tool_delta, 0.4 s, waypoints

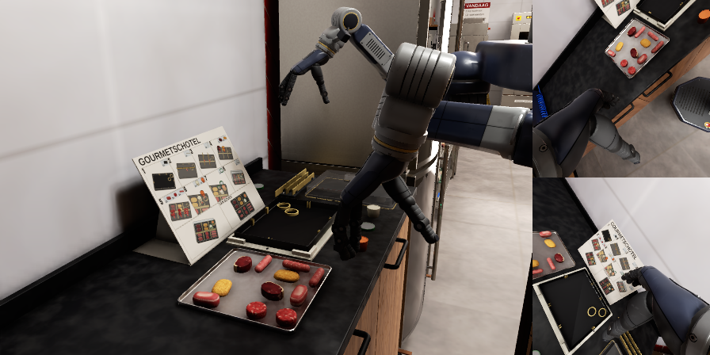R 103 179 1223, 1 100 0, -100 0 -5, 96, tips 15 -12 123, 21 106 124, 4 106 125, -13 107 122, -28 104 102. L 168 287 568, 32 93 -20, 79 -38 -49, 96, tips 15 12 123, 21 -106 124, 4 -106 125, -13 -107 122, -28 -104 102. Base. Camera 549, -1 31 95, 100 3 0

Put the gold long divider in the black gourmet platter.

R501496498500500500500 L501503500500500500500 B524490507
